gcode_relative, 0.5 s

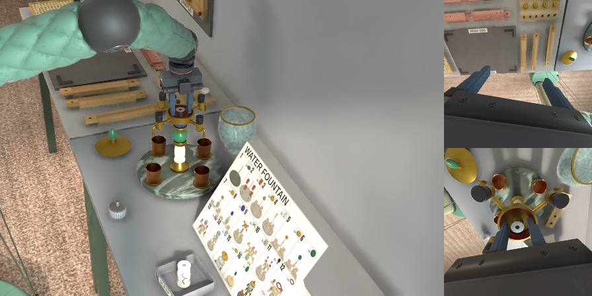R 734 79 231, 0 0 -100, 98 19 0, 38. L 519 636 477, 0 0 -100, 0 -100 0, 110. Base. Camera 631 -1426 1185, 12 80 -58, 99 -11 5

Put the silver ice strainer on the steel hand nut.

T1 G91 G1 X-8.4 Y-7.5 Z48.5 A-0.2 B0.3 C3.2 S37.8
